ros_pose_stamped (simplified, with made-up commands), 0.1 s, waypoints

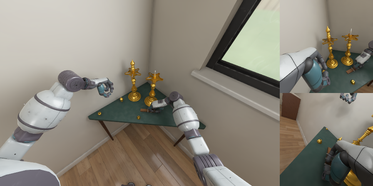R 627 -75 12, -2 15 -99, 7 99 15, 3, tips 24 41 133, 27 75 135, 9 54 93. L 560 249 302, -3 -37 -93, -100 9 -1, 0, tips 24 -46 133, 27 -71 135, 9 -55 93. Base. Head 6 48. Camera 135 8 804, 67 7 -74, 10 -100 0
right_pose: {position: {x: 0.6267, y: -0.0755, z: 0.0116}, orientation: {x: -0.033, y: -0.997, z: -0.075, w: 0.012}}
right_gripper: {position: 0.0032}
right_thumb: {thumb_x: 0.0242, thumb_y: 0.0413, thumb_z: 0.1331}
right_index: {index_x: 0.0267, index_y: 0.0754, index_z: 0.1351}
right_middle: {middle_x: 0.0088, middle_y: 0.0544, middle_z: 0.0933}
left_pose: {position: {x: 0.5601, y: 0.2495, z: 0.3016}, orientation: {x: 0.662, y: -0.725, z: 0.131, w: 0.139}}
left_gripper: {position: 0.0000}
left_thumb: {thumb_x: 0.0239, thumb_y: -0.0456, thumb_z: 0.1333}
left_index: {index_x: 0.0275, index_y: -0.0712, index_z: 0.1354}
left_middle: {middle_x: 0.0089, middle_y: -0.0545, middle_z: 0.0931}
base: {forward: 0.0000, left: 0.0000, turn_left: 0.000}
head: {pan: 0.099, tilt: 0.839}

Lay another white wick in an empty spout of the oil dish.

right_pose: {position: {x: 0.6267, y: -0.0754, z: 0.0067}, orientation: {x: -0.034, y: -0.997, z: -0.073, w: 0.012}}
right_gripper: {position: 0.0029}
right_thumb: {thumb_x: 0.0242, thumb_y: 0.0413, thumb_z: 0.1333}
right_index: {index_x: 0.0267, index_y: 0.0756, index_z: 0.1353}
right_middle: {middle_x: 0.0088, middle_y: 0.0544, middle_z: 0.0934}
left_pose: {position: {x: 0.5604, y: 0.2491, z: 0.3014}, orientation: {x: 0.662, y: -0.725, z: 0.131, w: 0.139}}
left_thumb: {thumb_x: 0.0247, thumb_y: -0.0457, thumb_z: 0.1334}
left_index: {index_x: 0.0275, index_y: -0.0694, index_z: 0.1354}
left_middle: {middle_x: 0.0089, middle_y: -0.0545, middle_z: 0.0923}
base: {forward: 0.0000, left: -0.0004, turn_left: 0.000}
head: {pan: 0.086, tilt: 0.839}
